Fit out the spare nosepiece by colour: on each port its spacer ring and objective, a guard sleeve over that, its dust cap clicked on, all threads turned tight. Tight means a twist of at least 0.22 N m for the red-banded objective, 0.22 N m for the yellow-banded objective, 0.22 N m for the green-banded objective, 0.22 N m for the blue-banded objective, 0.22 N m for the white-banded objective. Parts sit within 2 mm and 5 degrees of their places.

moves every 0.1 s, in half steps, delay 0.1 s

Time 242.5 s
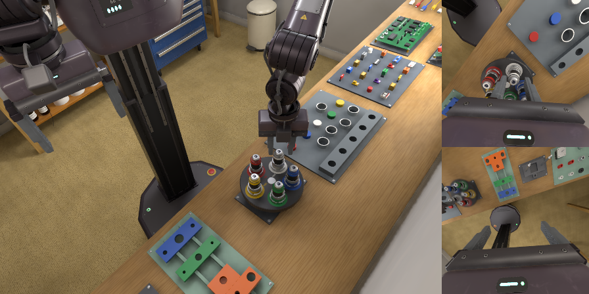C549 R436585334500600500417500444110e363503347 L522656376500600500600500501038e552556436

L544488535500396500500
L555496540500396500500e512502553
L561500544500396500500e509500550
L562498546500396500500
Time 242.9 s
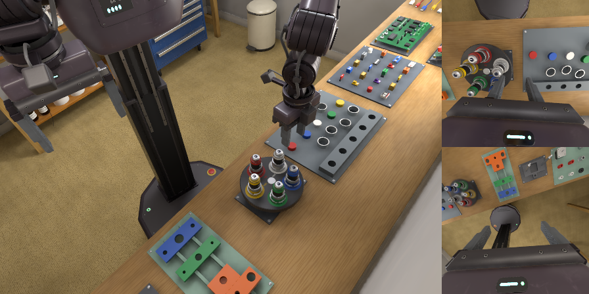C549 R437585335500600500417500444110e363503347 L532652382500600500570500571045e555557448

L558498545500396500500
L555498542500396500500
L550500537502396501500
L545500533500396500500
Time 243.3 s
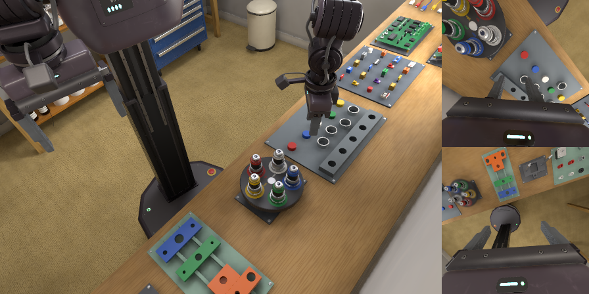C549 R437585335500600500417500444110e363503346 L545652392500600500497500600045e556557461

L536498527500398500500e499498525
L529498522500398500500
L521504516500396500500
L513514512500394500500
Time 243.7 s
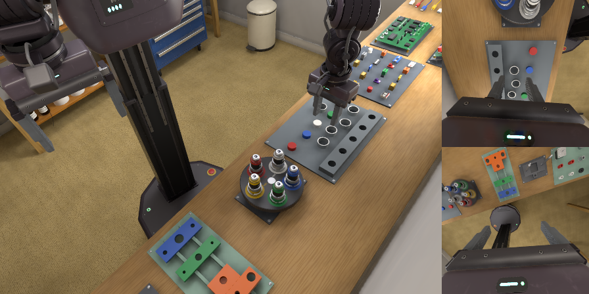C549 R437585335500600500417500444110e363503347 L554653398500600500426500568045e556558468

L508534508500396500500
L505556505502398501500
L499568502500404500500e498526479
L498568499500416500500
